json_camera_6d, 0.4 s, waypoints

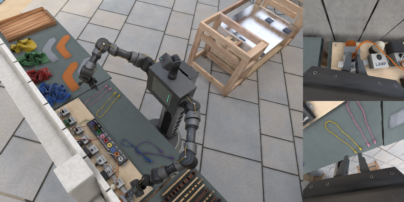R -463 -111 1839, 21 40 89, -49 -75 45, 28. L -166 658 1532, -70 62 36, -45 -77 46, 12. Base. Camera 1745, 9 -56 -83
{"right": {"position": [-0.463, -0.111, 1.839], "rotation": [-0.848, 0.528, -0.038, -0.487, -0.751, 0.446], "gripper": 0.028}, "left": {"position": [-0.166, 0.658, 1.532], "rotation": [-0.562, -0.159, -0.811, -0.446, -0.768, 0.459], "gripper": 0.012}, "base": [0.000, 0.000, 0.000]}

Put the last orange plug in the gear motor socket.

{"right": {"position": [-0.464, -0.111, 1.839], "rotation": [-0.848, 0.528, -0.038, -0.487, -0.751, 0.446], "gripper": 0.027}, "left": {"position": [-0.169, 0.665, 1.544], "rotation": [-0.561, -0.159, -0.812, -0.447, -0.768, 0.459], "gripper": 0.000}, "base": [0.000, 0.000, 0.000]}
